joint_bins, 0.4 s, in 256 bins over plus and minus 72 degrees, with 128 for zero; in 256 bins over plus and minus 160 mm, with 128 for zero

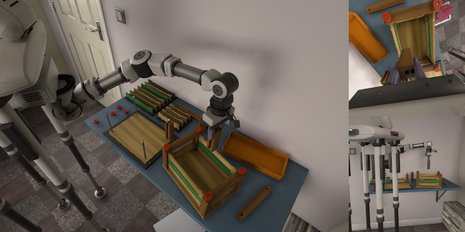R joints -4 111 90 68 70 98 8, 759 -318 285, 1 -1 -100, -95 -30 0, 31. Torso joints 620. Base. Camera 446 -739 873, 24 67 -70, 94 -33 1

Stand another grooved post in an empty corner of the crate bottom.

105 128 114 169 124 126 152 0 128 128 128 128
